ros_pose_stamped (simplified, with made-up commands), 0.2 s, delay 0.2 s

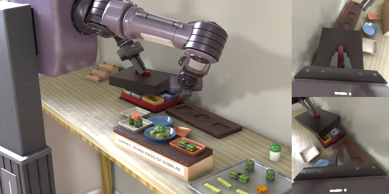R 476 -188 118, 54 56 -62, 72 -70 0, 17. L 551 78 131, 6 -60 -79, -100 -9 -1, 15. Base. Camera -832 -1172 733, 70 62 -36, 66 -75 -3
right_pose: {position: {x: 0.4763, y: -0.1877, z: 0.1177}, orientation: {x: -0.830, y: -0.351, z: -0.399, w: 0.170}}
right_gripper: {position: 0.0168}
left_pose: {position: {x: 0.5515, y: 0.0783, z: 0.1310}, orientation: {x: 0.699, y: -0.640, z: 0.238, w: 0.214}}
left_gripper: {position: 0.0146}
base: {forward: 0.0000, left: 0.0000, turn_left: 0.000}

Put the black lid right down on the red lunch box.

right_pose: {position: {x: 0.4764, y: -0.1881, z: 0.1180}, orientation: {x: -0.830, y: -0.352, z: -0.399, w: 0.169}}
left_pose: {position: {x: 0.5632, y: 0.0470, z: 0.1222}, orientation: {x: 0.626, y: -0.712, z: 0.212, w: 0.240}}
left_gripper: {position: 0.0000}
